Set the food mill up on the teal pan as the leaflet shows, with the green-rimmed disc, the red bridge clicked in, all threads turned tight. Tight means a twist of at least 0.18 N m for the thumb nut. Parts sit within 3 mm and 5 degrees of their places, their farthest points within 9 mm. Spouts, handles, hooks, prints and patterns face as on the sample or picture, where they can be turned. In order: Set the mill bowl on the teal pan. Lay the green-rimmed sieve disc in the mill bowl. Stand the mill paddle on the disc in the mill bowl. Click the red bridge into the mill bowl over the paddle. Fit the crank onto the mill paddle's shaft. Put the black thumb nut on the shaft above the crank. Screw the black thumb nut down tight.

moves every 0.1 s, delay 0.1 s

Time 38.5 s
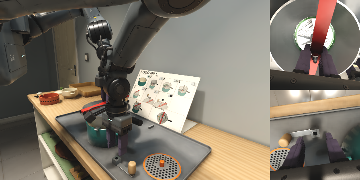C514 R487579361500600500427500568046e513472303 L472555402500600501569500428022e440443454

hold
L497513499
L497514499
L497515499
L497514499
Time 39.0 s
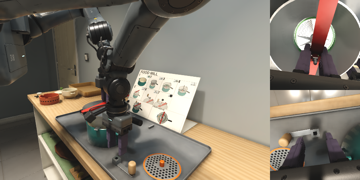C514 R487579361500600500427500568046e513472303 L472556402500600500569500428022e440444454

L497514499
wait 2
L497514499
L497515499
L497516499
hold
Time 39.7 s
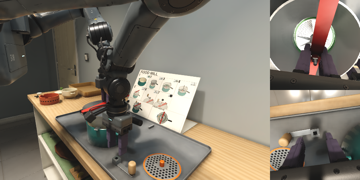C514 R487579361500600500427500568046e513472303 L473556402501600500569500428022e440444454

hold
L497509500
L498502500499500502500
L498498499495500506500
L498495499491499508500e494503513
L499494500493499506500
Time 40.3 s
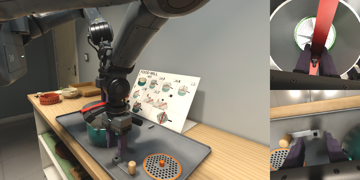C514 R487579361500600500427500568046e513472303 L472556402495600495570500428022e439445457

L500497500
hold
hold
L500502500
L499504499
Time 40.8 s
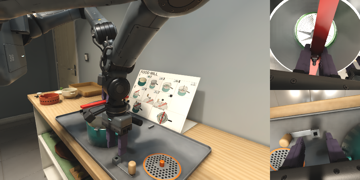C514 R487579361500600500427500568046e513472303 L472555402491599491570500429022e438445458

hold
hold
hold
L500501501
L500502501
L500505500
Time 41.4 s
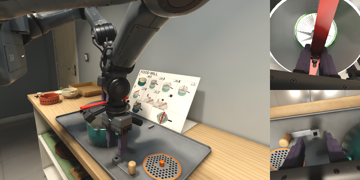C514 R487579361500600500427500568046e513472303 L471556402491599491570500429022e439446458

L500508500
L500509500
L500509500
L500509500
L500509500
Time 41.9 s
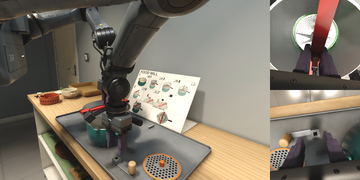C514 R487579361500600500427500568046e513472303 L472560402492599491570500429022e440448458

hold
L499509501
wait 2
L500505500
L500501500
L500500500
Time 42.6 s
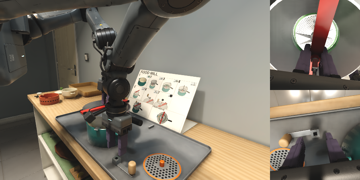C514 R487579361500600500427500568046e513472303 L471560402491599491570500429022e440449458

L500499500
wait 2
R500507500 L500499500500500500514
R500513500
R500516500
R500517500e501515502
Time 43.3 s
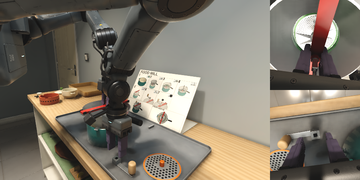C514 R487583361500600500427500568046e513476304 L471560402492599491570499429034e440448458

R500516500e501519500
R500514500500500499460e500518498
R500510500500500499460
R500507500500500500460
hold
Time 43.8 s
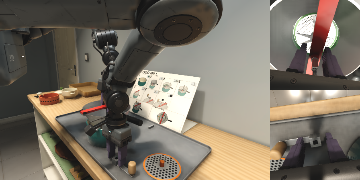C514 R487590361501600500427500568046e513483304 L471560402491599491570500429036e440448458

hold
R500500500500500500468
hold
hold
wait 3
R500491500 L501489501
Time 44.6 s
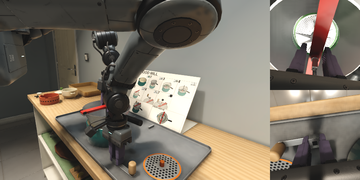C514 R487590361500600500427500568021e513483304 L471560402491599491570500429036e440449458

R500479500 L502477502500499500514
R500465501 L502464504497493503500e483481510
R499455501 L499455505493486507500e476484520
R499449503 L495452510488478509500e466493535
R499449503499497500500 L489455515484472510500e456504548
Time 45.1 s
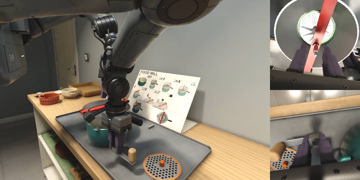C514 R486573361501600501427500568021e513470300 L471542404487598482580499440045e429441467

R498453505499484500500 L482462522481470509500e443515557
R498459505500471500500e491463499 L476472528480470508500e432523557
R497464505500465501500e489461501 L473483531480471506500e423530550
R498467505499463500500e490468501 L473491531481471503500e416537542
R497470507500463500500e491477502 L474497532481472501500e412545531
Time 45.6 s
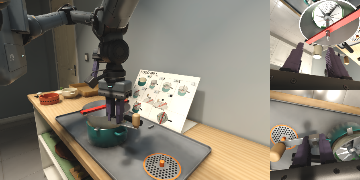C514 R486550364500600500405500530021e508452299 L460526418497582443600499493050e390455495

R497471508500464500500e491479502 L475501532481473498500
R497471509500465500500 L476505531482474496500
R496470510500464500500 L476507530483474495500
R496471512499462500500 L479507528486478495500
R495471516499461500500e489478512 L483506522492486497500
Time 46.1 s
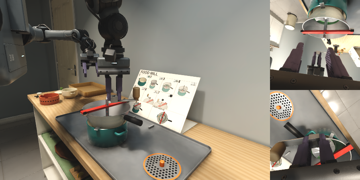C514 R484535368500600501405500469021e504443300 L447527433531560427592499539050e349479497

R494472520500460499500e487478515 L489505515496493499500
R493476523500459499500e488481518 L496503507499498499500
R491481526500459500500e489484523 L499501502
R489486530500459500500e489486527
R488491532501459500500e488489529
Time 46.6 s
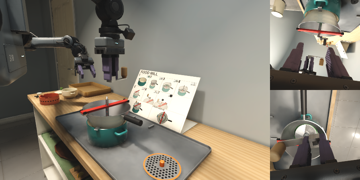C514 R479520381500600500461500408021e496431313 L442529440544553427586500551050e334488491

R488497533501459500500e488492531
R489503532500459500500e489495532
R491512529500459500500e493501531
R492520524501460500500e498508528
R494528517501461500500e500511523
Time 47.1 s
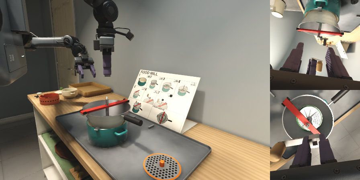C514 R473522398500600499537499407021e491430330 L442529440543553427586500551050e334487491

R496531510501467500500
R498527505501480500500
R500518502500492500500
R500509500
hold
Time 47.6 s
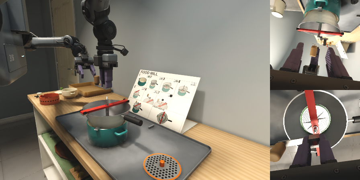C514 R471536402500600500571500430021e492435337 L442529440543553427586500551050e334488491

hold
hold
R501509500500499500500
R501518499
R500518499501499501500
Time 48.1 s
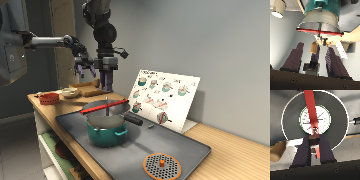C514 R472540402500600500572500430021e493437338 L442529440543553427586500551050e334488491

R500515500
R501512500
R500511500
R500510500
R500510500
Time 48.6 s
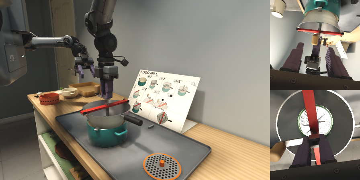C514 R472547402499600500572501431021e495441339 L442529440543553427586500551050e334488491

R500510500
R500509500
hold
R500501500
hold
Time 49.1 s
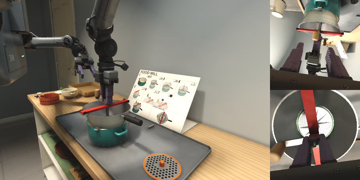C514 R472550402499600501572501431021e496443341 L442529440543553427586500551050e334488491

hold
R500501500500500500517
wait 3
R500500500
hold
R500494500
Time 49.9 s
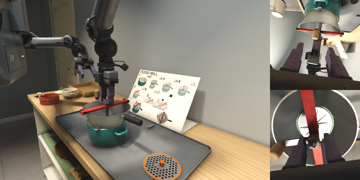C514 R472550402499600500572501431038e496444341 L442529440543553427586500551050e334488491

R500484500e494488497
R506480503500500500512
R517482507
R530490511498502501500
R541500515496507503500
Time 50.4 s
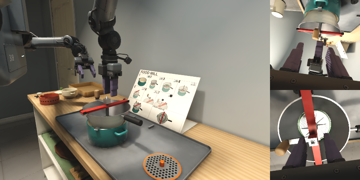C514 R479542405499600499571500430045e494439339 L442529440543553427586500551050e334488491

R546508517494515507500
R546512517492522511500
R542517518492526513500
R537523520493528514500
R528529522494528515500e492547536
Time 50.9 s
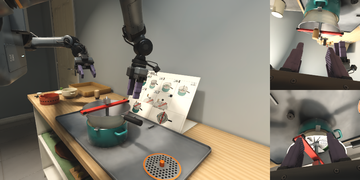C514 R500549414478597491542501409050e495451349 L442529440543553427586500551050e334488491

R516537525496528516500e491553533
R502543526498528516500
R488546524500528516500
R479545521501528516500
R476541519503526515500
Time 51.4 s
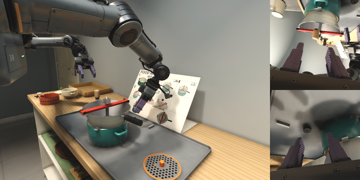C514 R501573428445583508485500401050e491486363 L442529440543553427586500551050e334488491

R478533515503520511500
R484523510502511505500
R490513506501504501500
R496505503
hold
